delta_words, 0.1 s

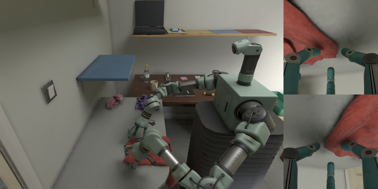R -59 723 774, -48 85 -23, 1 -26 -97, 54, tips 0 -35 147, 30 17 146, -31 18 146. L -65 723 605, -45 85 28, -12 25 -96, 53, tips 0 35 146, 29 -17 147, -30 -17 147. Base. Camera 1543, -1 48 88, 100 2 0

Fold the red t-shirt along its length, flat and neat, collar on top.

R left 1 down 14 tipaway 0 close 1t500500500i501500500m500500500 L left 2 down 14 tipaway 0 open 1t500500500i500500500m500500500 B500500500
